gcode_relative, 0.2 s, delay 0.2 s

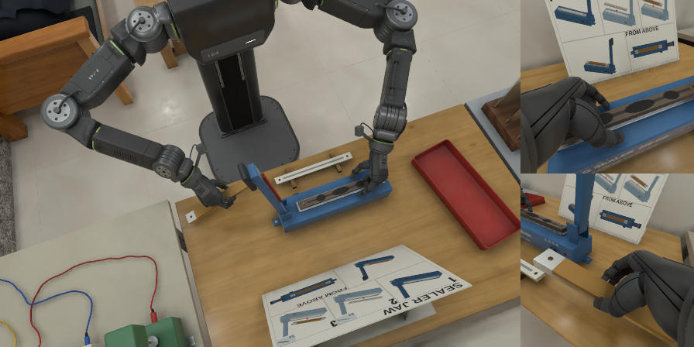R 487 -164 79, -6 53 -85, 99 11 -1, 23, tips 12 22 104, 19 57 105, 4 57 105, -9 36 47, -17 32 45. L 603 185 80, -2 -57 -82, -100 3 0, 27, tips 13 -12 104, 13 -66 106, 5 -37 62, -9 -34 55, -18 -33 50. Base. Camera 902 -135 1068, -40 7 -91, 35 93 -8

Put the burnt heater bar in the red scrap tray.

T1 G91 G1 X0.0 Y0.0 Z0.0 A0.0 B0.0 C0.0 S7.8
T2 G91 G1 X0.1 Y0.1 Z1.2 A0.0 B0.0 C0.0 S18.9
T2 M100 (thumb) 0.4 -5.4 -0.3
T2 M100 (index) 0.0 5.2 0.0
